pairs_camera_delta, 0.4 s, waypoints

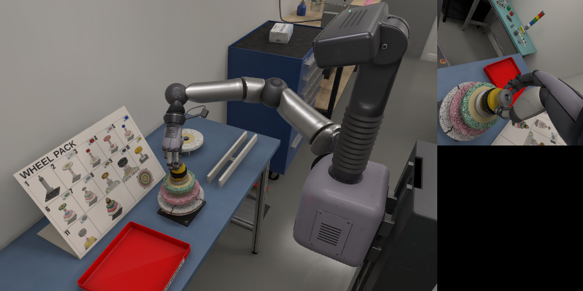R -126 50 958, 1 80 60, -17 59 -79, 33, tips 13 17 104, 20 63 105, 4 63 106, -9 36 47. Base. Camera 806, 0 -81 -59

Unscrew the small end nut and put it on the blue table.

position x=+1 y=+0 z=-1 rotation rx=-0.6 ry=+44.7 rz=+33.1 grip=+5 thumb thumb_x=+0 thumb_y=-3 thumb_z=+0 index index_x=+0 index_y=+3 index_z=+0 middle middle_x=+1 middle_y=+1 middle_z=+0 ring ring_x=+0 ring_y=-2 ring_z=+7 | base forward=+0 left=+0 turn_left=+0.0
